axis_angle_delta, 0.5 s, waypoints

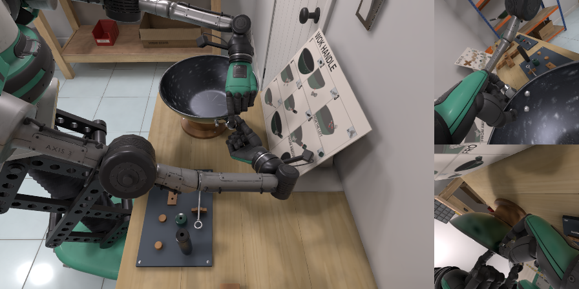R 532 -149 134, -19 88 43, -11 42 -90, 0, tips 15 37 125, 16 56 125, 7 45 63, -10 43 56, -22 42 51. L 518 -148 157, -10 -24 -97, 33 91 -26, 26, tips 17 -19 124, 15 -77 125, 6 -45 63, -10 -43 56, -22 -42 51. Base. Camera 341 -603 646, 17 60 -78, 96 -29 -1

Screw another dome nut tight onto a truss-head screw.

right position: 0.0 0.1 0.0; rotation: -0.47 0.65 0.59 0.4; thumb: 0.3 2.6 -1.1; index: 0.5 -2.5 -1.1; middle: 0.0 0.0 0.1; ring: 0.0 -0.1 -0.1; little: 0.1 -0.1 0.0
left position: 0.0 0.0 -0.2; rotation: -0.68 -0.03 -0.73 0.9; gripper: 1.1; thumb: -0.3 -1.5 -0.3; index: 0.2 1.4 -0.2; middle: 0.0 0.0 0.1; ring: 0.0 0.0 0.0; little: 0.0 0.0 0.0
base: 0.0 0.0 0.0
